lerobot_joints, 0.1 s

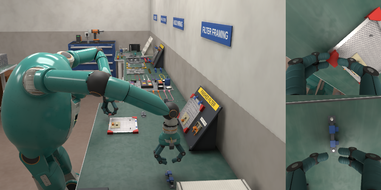R joints 98 58 -115 58 -59 62 11, 582 -388 58, 1 -1 -100, -100 0 -1, 21, tips 0 -20 130, 12 19 130, -12 19 131. L joints 75 80 -87 139 -114 63 37, 305 226 39, 8 -10 -99, 71 -69 13, 17, tips 0 18 129, 12 -16 131, -12 -17 131. Torso joints 473. Base. Camera 410 -1377 676, 6 95 -30, 100 -6 0
{"right_j1.pos": 97.7, "right_j2.pos": 58.0, "right_j3.pos": -114.7, "right_j4.pos": 58.2, "right_j5.pos": -59.4, "right_j6.pos": 62.1, "right_j7.pos": 10.7, "right_grip.pos": 17, "right_thumb_x.pos": 0.0, "right_thumb_y.pos": -19.8, "right_thumb_z.pos": 129.6, "right_index_x.pos": 11.5, "right_index_y.pos": 18.5, "right_index_z.pos": 130.3, "right_middle_x.pos": -11.5, "right_middle_y.pos": 18.7, "right_middle_z.pos": 130.5, "left_j1.pos": 74.6, "left_j2.pos": 80.3, "left_j3.pos": -87.2, "left_j4.pos": 139.4, "left_j5.pos": -113.8, "left_j6.pos": 62.6, "left_j7.pos": 36.7, "left_grip.pos": 14, "left_thumb_x.pos": 0.0, "left_thumb_y.pos": 17.8, "left_thumb_z.pos": 129.4, "left_index_x.pos": 11.5, "left_index_y.pos": -15.9, "left_index_z.pos": 130.7, "left_middle_x.pos": -11.5, "left_middle_y.pos": -17.3, "left_middle_z.pos": 131.0, "t1.pos": 473.5, "forward.pos": 0.0, "left.pos": 0.0, "turn_left.pos": 0.0}

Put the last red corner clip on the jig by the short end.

{"right_j1.pos": 97.7, "right_j2.pos": 58.0, "right_j3.pos": -114.7, "right_j4.pos": 58.2, "right_j5.pos": -59.4, "right_j6.pos": 62.1, "right_j7.pos": 10.6, "right_grip.pos": 17, "right_thumb_x.pos": 0.0, "right_thumb_y.pos": -19.8, "right_thumb_z.pos": 129.6, "right_index_x.pos": 11.5, "right_index_y.pos": 18.2, "right_index_z.pos": 130.3, "right_middle_x.pos": -11.5, "right_middle_y.pos": 18.8, "right_middle_z.pos": 130.4, "left_j1.pos": 72.5, "left_j2.pos": 80.3, "left_j3.pos": -87.9, "left_j4.pos": 137.9, "left_j5.pos": -115.9, "left_j6.pos": 61.3, "left_j7.pos": 36.2, "left_grip.pos": 2, "left_thumb_x.pos": 0.0, "left_thumb_y.pos": 12.0, "left_thumb_z.pos": 125.7, "left_index_x.pos": 11.5, "left_index_y.pos": -11.0, "left_index_z.pos": 127.8, "left_middle_x.pos": -11.5, "left_middle_y.pos": -11.5, "left_middle_z.pos": 128.5, "t1.pos": 473.5, "forward.pos": -0.1, "left.pos": 0.1, "turn_left.pos": 0.0}
